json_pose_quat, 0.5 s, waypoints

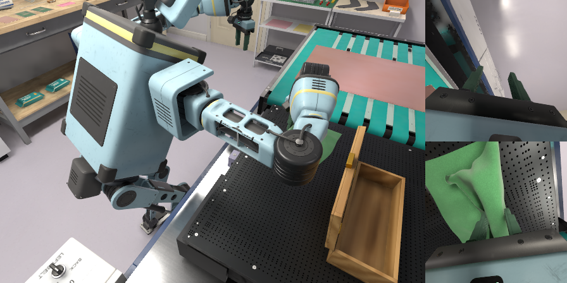R 361 -458 32, 0 1 -100, -6 100 1, 36. L 622 26 110, 0 1 -100, 27 96 2, 56. Base. Camera -303 -719 594, 51 51 -69, 72 -70 1
{"right": {"position": [0.361, -0.458, 0.032], "rotation": [0.001, 0.028, -1.000, -0.003], "gripper": 0.036}, "left": {"position": [0.622, 0.026, 0.110], "rotation": [0.001, 0.135, 0.991, 0.008], "gripper": 0.056}, "base": [0.000, 0.000, 0.000]}

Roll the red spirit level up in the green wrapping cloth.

{"right": {"position": [0.364, -0.456, 0.032], "rotation": [0.001, -0.160, -0.987, -0.003], "gripper": 0.026}, "left": {"rotation": [0.003, 0.137, 0.991, 0.003]}}
